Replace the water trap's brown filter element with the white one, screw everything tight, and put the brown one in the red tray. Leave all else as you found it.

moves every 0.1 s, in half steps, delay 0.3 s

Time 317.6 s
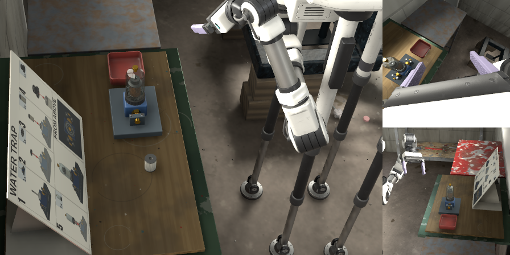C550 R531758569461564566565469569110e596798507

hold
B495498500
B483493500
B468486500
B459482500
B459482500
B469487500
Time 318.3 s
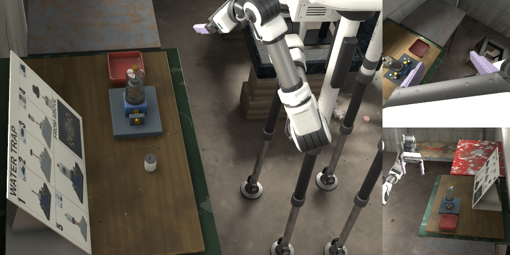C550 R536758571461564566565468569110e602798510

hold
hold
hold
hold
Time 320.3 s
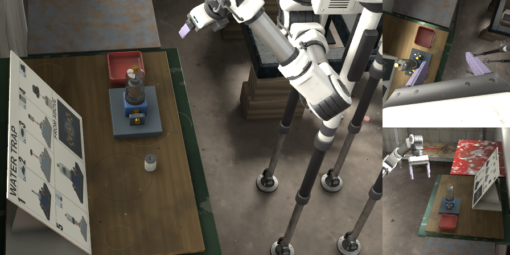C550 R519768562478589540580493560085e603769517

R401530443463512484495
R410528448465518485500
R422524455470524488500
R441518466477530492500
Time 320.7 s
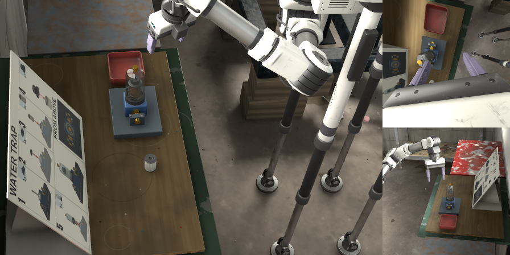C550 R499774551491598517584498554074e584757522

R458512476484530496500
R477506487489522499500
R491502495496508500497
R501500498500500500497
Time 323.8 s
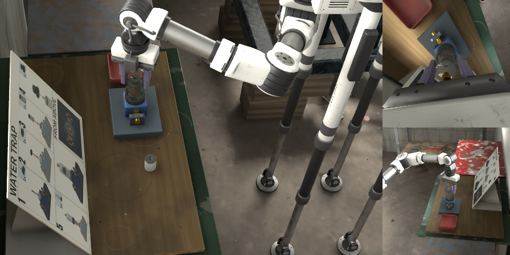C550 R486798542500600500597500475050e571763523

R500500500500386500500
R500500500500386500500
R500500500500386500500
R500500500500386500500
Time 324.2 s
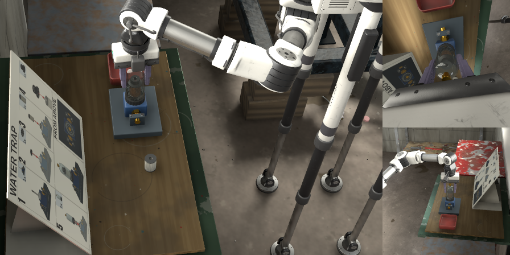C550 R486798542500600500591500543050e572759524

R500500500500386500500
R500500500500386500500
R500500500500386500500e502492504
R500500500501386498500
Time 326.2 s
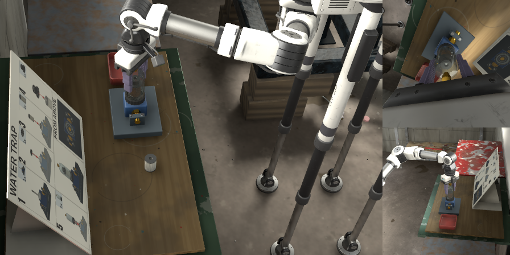C550 R485798542500600500447500415060e574750527

R500500500500510500500
R500500500500546500500
R500500500500588500500
R500500500500612500500
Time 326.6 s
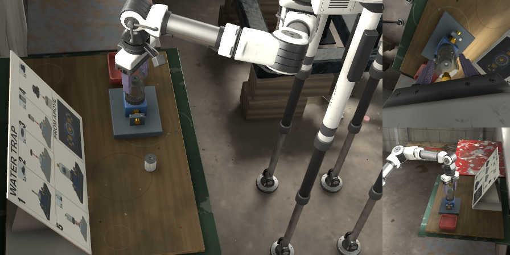C550 R486798542500600500447500415061e575750527

R500500500500616500500
R500500500500618500500
R500500500499618502500
R499500502500618500500
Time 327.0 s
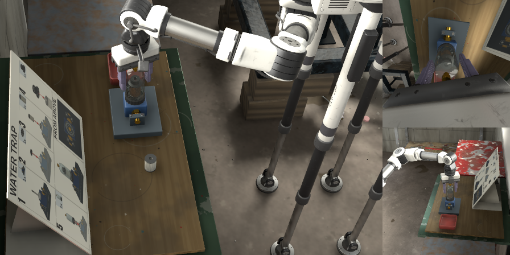C550 R486798542500600500408500461061e574754526

R500500500500616500500
R500500500500616500500
R501502498499616502500e501504498
R502500501500618500500
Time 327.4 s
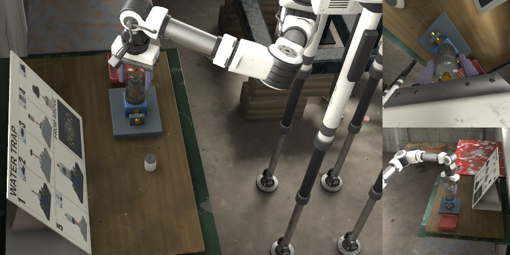C550 R485798542501600500413500550061e572760524

R500500500500618500500
R499500502502618501500e500498500
R500502500500616500500
R501498498500616500500
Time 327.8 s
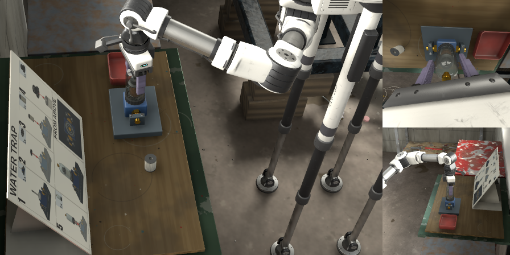C550 R486798542500600500478500598061e571763523

R500500500500618500500e502496501
R498502499500618500500
R500500500499618502500e500500500
R500500500502616501500e502494501
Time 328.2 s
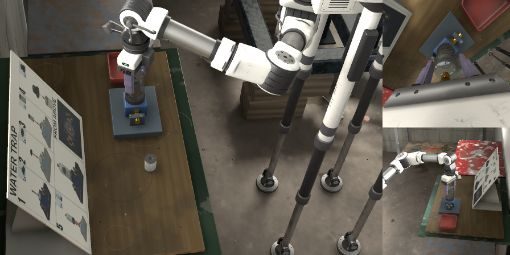C550 R486798542501600500548499588061e571763523

R500500500500616500500
R500498500500616500500
R500500500500618500500e500502500
R500500500500618500500e503490502
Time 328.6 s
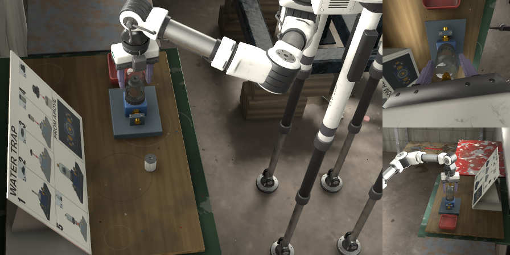C550 R486798542500600500599500515061e572761523

R502500501500618500500
R500500500500618500500e500500500
R498502499500616500500e503492502
R500498500500616500500
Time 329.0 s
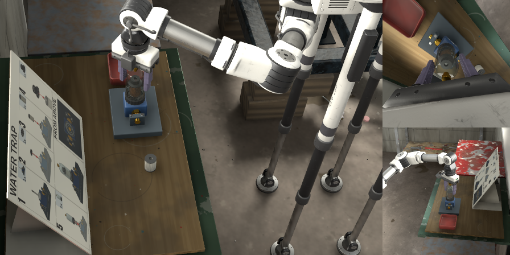C550 R486798542500600500578500437061e572762523

R502500501500610500476
R500502500500576500500
R498500499500536500500
R500498500
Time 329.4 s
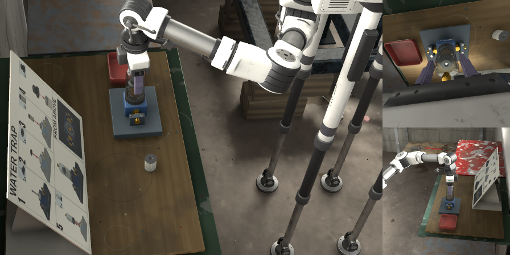C550 R486798542501600500517500402061e572762523

hold
hold
hold
hold
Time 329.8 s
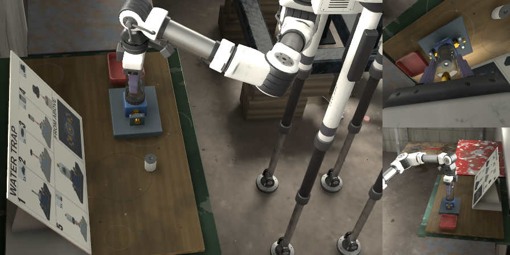C550 R486798542500600500492500400049e571764523

R500500500500454500500
R500500500500408500500
R500500500500384500500
R500500500500382500500
R500500500500382500500e509468508
R500500500500382500500
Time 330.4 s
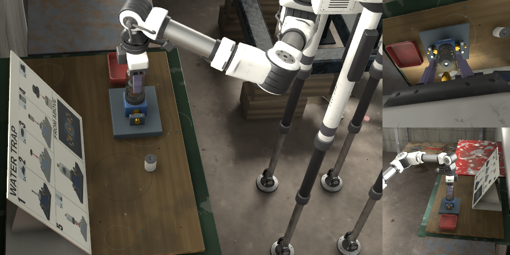C550 R486798542500600500542500409049e572761524

R500500500500382500500
R500500500500382500500
R500500500501382498500
R500500500501382498500e500492504
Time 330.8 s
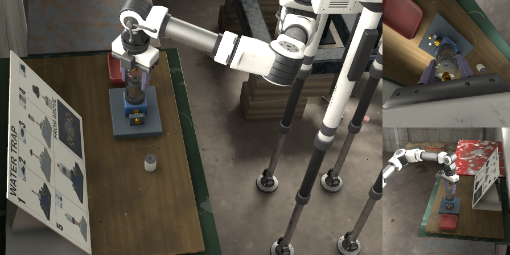C550 R486798542500600500595500470049e573755525

R500500500501382498500
R500500500501382498500e497508498
R500500500501382498500
R500500500501382498500e497506498
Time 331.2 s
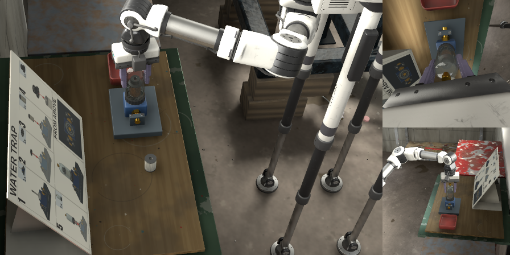C550 R486798542500600500587500550049e574752527

R500500500501382498500e498504499
R500500500501382498500e498502499
R500500500501382498500e498504499
R500500500501382498500
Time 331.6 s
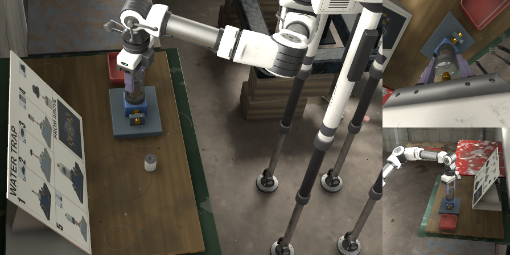C550 R486798542500600500522500598049e574752526

R500500500503382499500e499508497
R500500500503382499500
R500500500503382499500e498508496
R500500500502382501500e499506497
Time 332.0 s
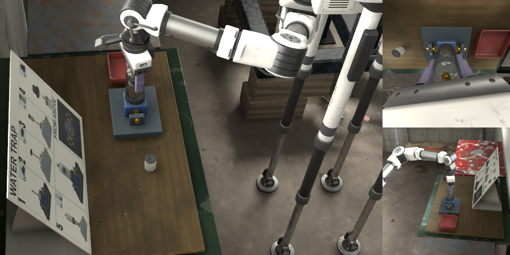C550 R486798542500600499443501582049e574752526

R500500500502382501500
R500500500502382501500e500502500
R500500500502382501500
R500500500500382500500e502496501
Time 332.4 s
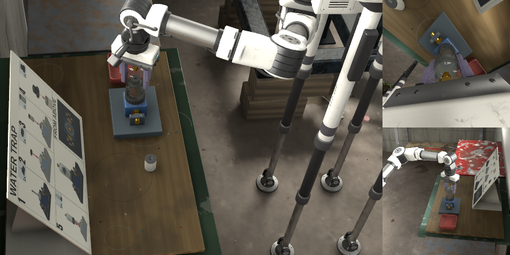C550 R486798542500600500401500514049e574752527

R500500500500382500500e501502498
R500500500500390500512
R500502500500428500500
R500502500500470500500
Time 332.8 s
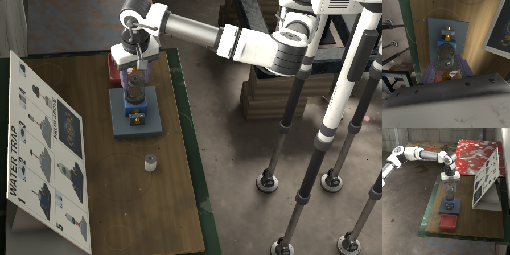C550 R486798542500600500423500436049e574752527

hold
hold
hold
R500498500500508500500
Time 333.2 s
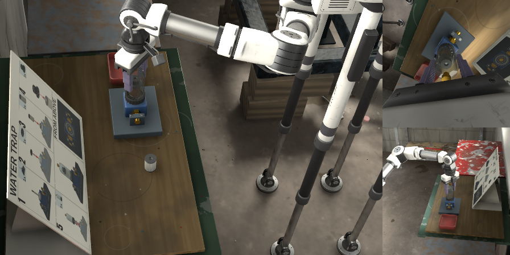C550 R486798542500600500448500415061e574750527

R500498500500546500500
R500500500500588500500
R500500500500612500500e494534487
R500502500500616500500
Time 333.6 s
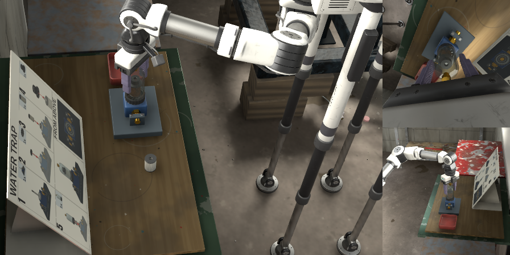C550 R486798542500600500444500417061e574750527

R499500502502618501500
R500500500502618501500
R500500500500616500500
R500500500499616502500
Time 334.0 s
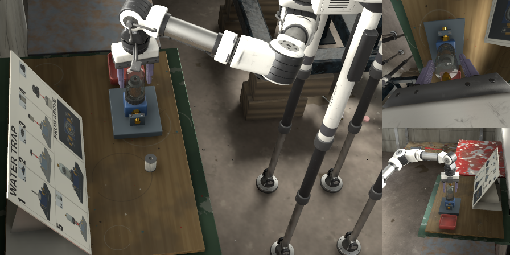C550 R486798542500600500400500490061e573757525

R500500500499618502500e501504498
R501500498500618500500
R500500500500616500500
R499502502500616500500e497500501
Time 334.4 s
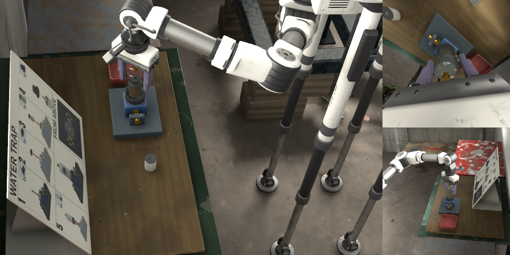C550 R485798542500600500419500558061e572761524

R500502500500618500500e503492502
R503498499500618500500
R500500500502616501500e501502498
R498500499500616500500e502494501
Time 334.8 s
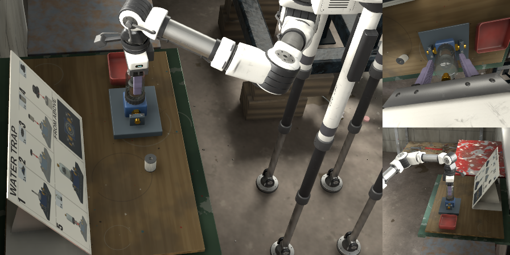C550 R485798542500600500488500599061e571762523

R500500500500618500500
R502500501500618500500e500500500
R500500500502618501500e504496500
R500500500500616500500
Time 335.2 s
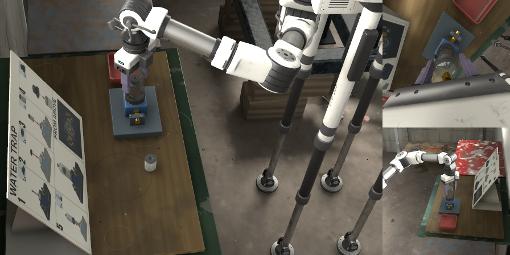C550 R486798542501600500572500569061e571762523

R500500500500616500500e497510498
R498500499500618500500e503492502
R500500500500618500500
R500500500500616500500e500504500
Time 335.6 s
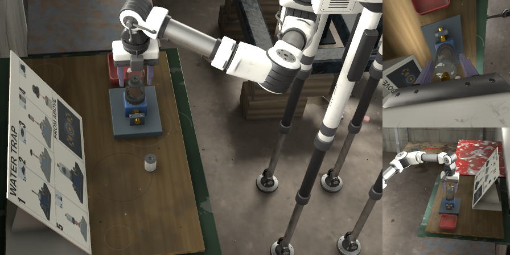C550 R486798542501600500600499495061e571762523

R499500502500616500500e502498501
R500500500500618500500
R502498501500618500500
R500502500502610501476
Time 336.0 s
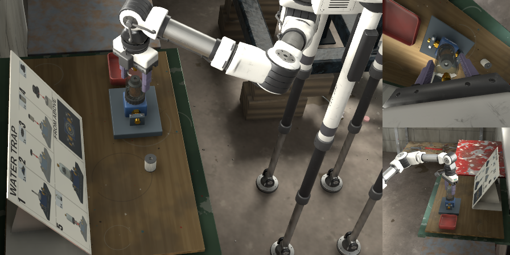C550 R486798542501600500571500430061e571762523

R498500499500574500500
R500500500500536500500
hold
hold
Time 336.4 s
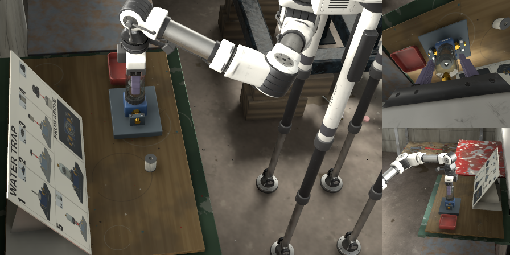C550 R486798542501600500497500400056e570765523

hold
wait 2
R500500500500454500500e505482503
R500500500500408500500
R500500500500384500500
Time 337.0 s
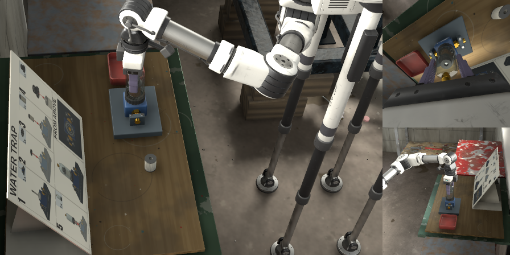C550 R486798542501600500493500400049e570765523

R500500500500382500500
R500500500500382500500
R500500500500382500500
R500500500500382500500
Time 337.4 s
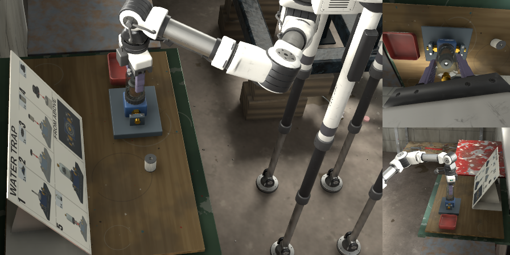C550 R486798542500600500560500420049e572760524

R500500500501382498500
R500500500501382498500
R500500500501382498500e502480508
R500500500501382498500e500490504
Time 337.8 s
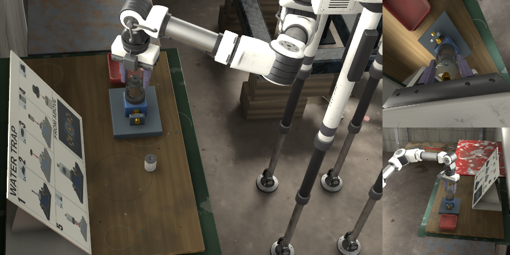C550 R486798542500600500598500480049e573756525

R500500500501382498500e499496502
R500500500501382498500e497504498
R500500500501382498500
R500500500501382498500e497508498
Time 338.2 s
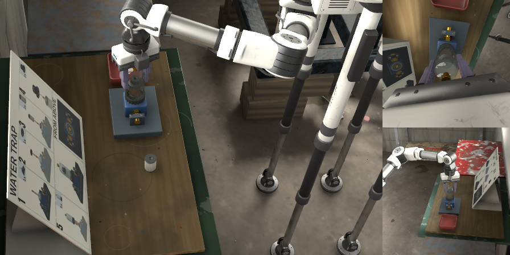C550 R486798542500600500575500567049e574752526

R500500500501382498500
R500500500503382499500e497506498
R500500500503382499500e498504499
R499500502503382499500e498502499
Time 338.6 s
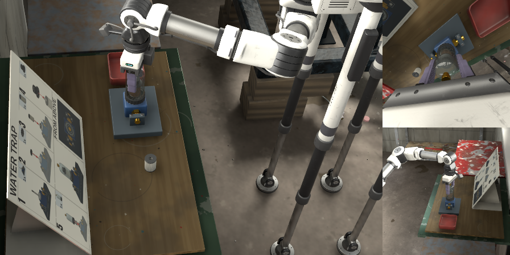C550 R486798542500600499512501599049e574752526

R499500502503382499500e498506499
R499500502502382501500
R500500500502382501500e499508497
R500500500502382501500e502504497
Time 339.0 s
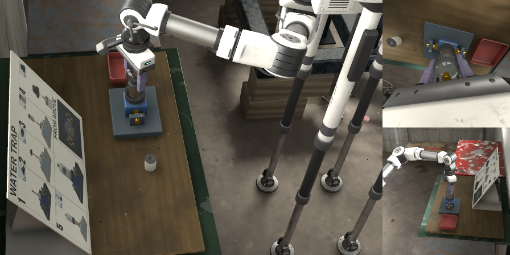C550 R486797542500600499427501568049e574752526

R500500500502382501500e503498499
R500500500502382501500e501500498
R500500500502382501500
R500500500502382501500
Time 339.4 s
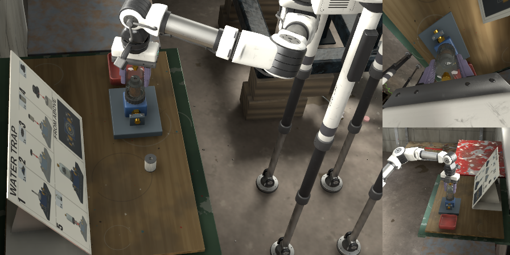C550 R486797542501600499400501503049e574752526

R500500500500390500512
R500500500500428500500e505486507
R500500500500470500500
hold
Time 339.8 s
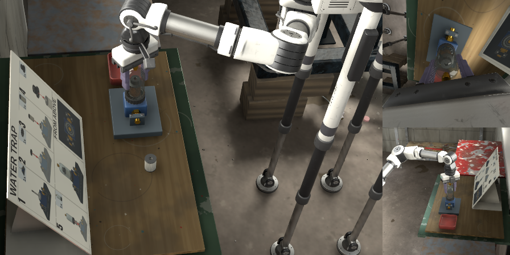C550 R486797542500600500430500429049e574750527

hold
hold
R500500500500508500500
R500500500500542500500
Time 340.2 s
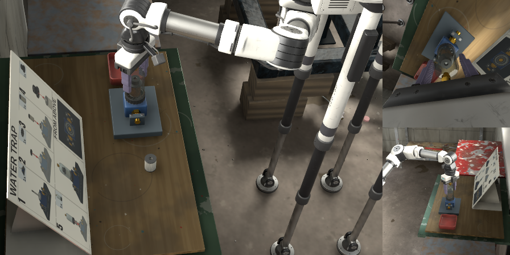C550 R486797542501600500448500415061e575748528

R500500500500582500500
R500500500502604501500
R500502500502608501500
R500500500499608502500
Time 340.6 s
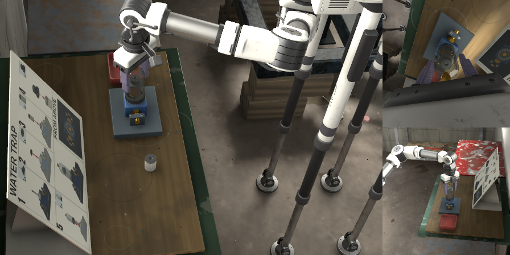C550 R486797542501600500433500426061e575749528

R500500500499608502500
R499500502500608500500
R500500500500608500500
R500500500500608500500
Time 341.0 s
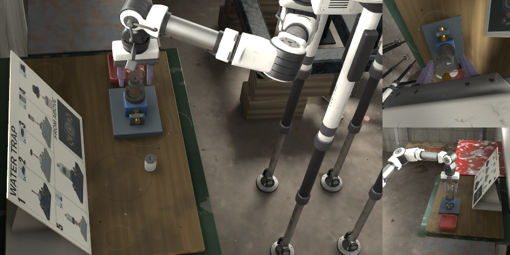C550 R486797542500600500400500502061e574755525

R501500498500608500500
R500500500500608500500
R500500500500608500500e500500500
R499500502500608500500
